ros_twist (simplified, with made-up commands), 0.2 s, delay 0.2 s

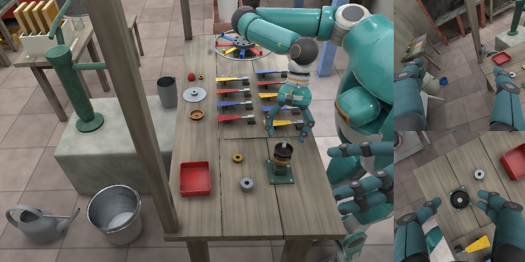R 351 -19 1002, 28 35 -90, 76 -65 -2, 67, tips 0 -43 145, 12 42 147, -12 41 147. L 461 300 1268, 84 -33 -42, -50 -77 -39, 126, tips 0 75 145, 12 -74 147, -12 -74 147. Camera 715 518 1657, -13 -69 -71, -96 27 -9

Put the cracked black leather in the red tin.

right_twist: {linear: {x: -0.002, y: -0.001, z: -0.062}, angular: {x: 0.00, y: 0.00, z: 0.00}}
right_gripper: {position: 0.065}
right_thumb: {thumb_x: 0.000, thumb_y: 0.013, thumb_z: 0.000}
right_index: {index_x: 0.000, index_y: -0.008, index_z: 0.001}
right_middle: {middle_x: 0.000, middle_y: -0.012, middle_z: 0.000}
left_twist: {linear: {x: 0.000, y: 0.000, z: 0.000}, angular: {x: 0.00, y: 0.00, z: 0.00}}
left_gripper: {position: 0.126}
left_thumb: {thumb_x: 0.000, thumb_y: 0.000, thumb_z: 0.000}
left_index: {index_x: 0.000, index_y: 0.000, index_z: 0.000}
left_middle: {middle_x: 0.000, middle_y: 0.000, middle_z: 0.000}
